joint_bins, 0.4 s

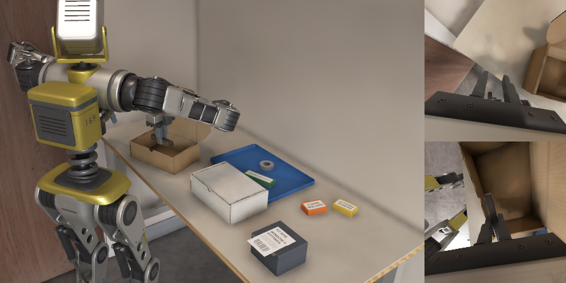R joints 58 34 -75 123 65 -101 9, 323 -94 117, 0 -1 -100, 96 -27 0, 13. L joints 92 55 -114 134 51 -69 79, 379 178 133, 39 -5 -92, -17 -99 -2, 31. Torso joints 461. Base. Camera -962 -825 865, 82 33 -46, 38 -93 1

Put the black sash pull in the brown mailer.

105 123 105 100 91 160 110 22 128 128 128 128 128 128 128 73 128 128 128 128
